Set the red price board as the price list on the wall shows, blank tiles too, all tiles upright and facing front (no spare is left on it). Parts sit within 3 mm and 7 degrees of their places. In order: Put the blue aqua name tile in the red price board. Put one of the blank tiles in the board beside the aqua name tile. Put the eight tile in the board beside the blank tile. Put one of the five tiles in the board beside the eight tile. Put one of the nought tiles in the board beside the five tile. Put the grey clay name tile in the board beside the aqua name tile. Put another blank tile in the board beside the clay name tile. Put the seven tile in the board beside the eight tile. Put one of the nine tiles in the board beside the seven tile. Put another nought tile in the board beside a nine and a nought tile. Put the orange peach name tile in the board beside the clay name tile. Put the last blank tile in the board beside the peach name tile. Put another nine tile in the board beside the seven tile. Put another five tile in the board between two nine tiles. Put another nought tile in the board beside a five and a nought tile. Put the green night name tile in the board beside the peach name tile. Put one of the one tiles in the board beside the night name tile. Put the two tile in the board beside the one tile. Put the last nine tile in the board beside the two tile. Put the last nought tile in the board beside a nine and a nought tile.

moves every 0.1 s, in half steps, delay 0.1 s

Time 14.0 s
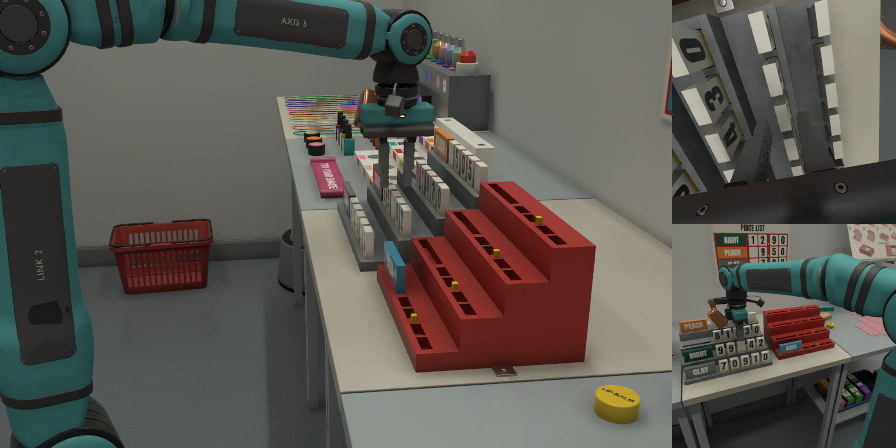C518 R524581549500600500401500489026

R498552499
R497538497
R497518497
hold
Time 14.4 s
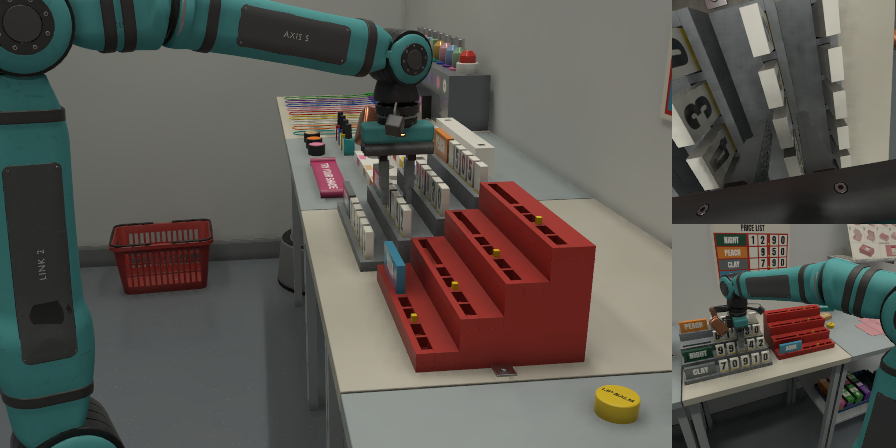C518 R524589549500600500401500489026

R498500499
R498498499500500500474
hold
hold
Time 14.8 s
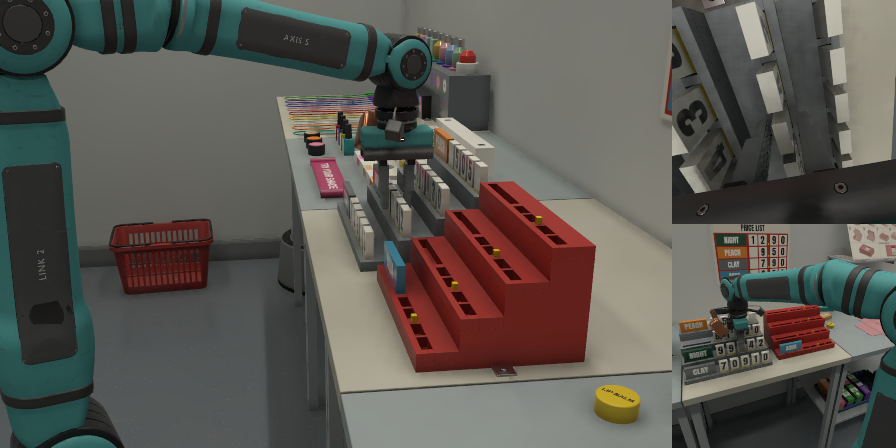C518 R524590549500600500401500489025

hold
R498492499
R498472499
R498444499
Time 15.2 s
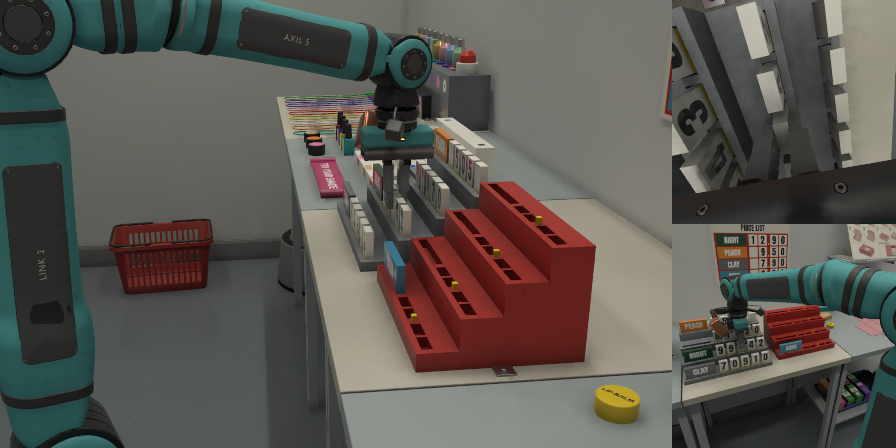C518 R524590549500600500401500489011

R497414497
R497396487
R497406456
R495430421
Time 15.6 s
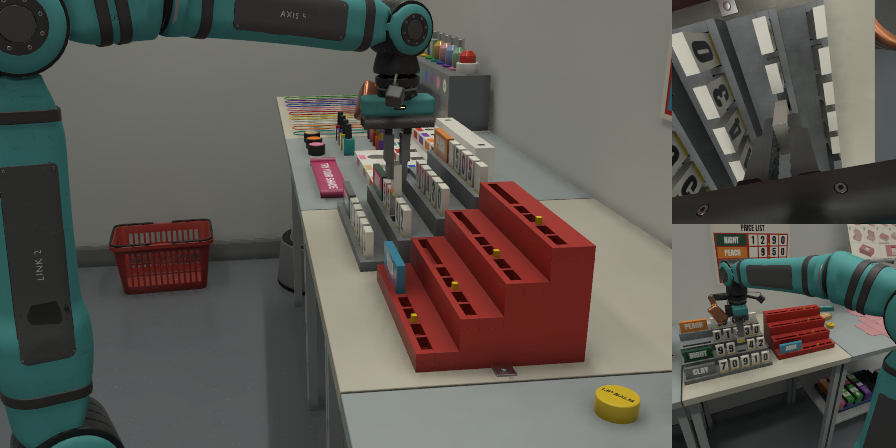C518 R524575548500600500401500489011

R493464391
R492490377
R494508371
R495514370
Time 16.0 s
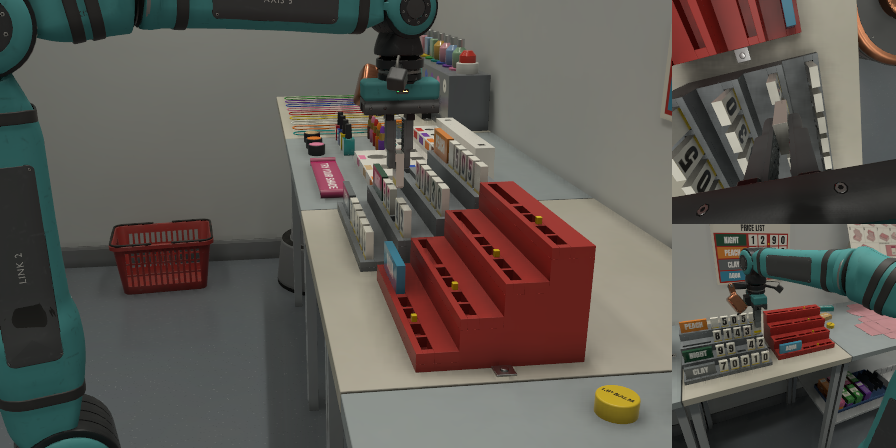C518 R523570529500600501401500489011

R495516370
R492514370
R492514370
R492516370
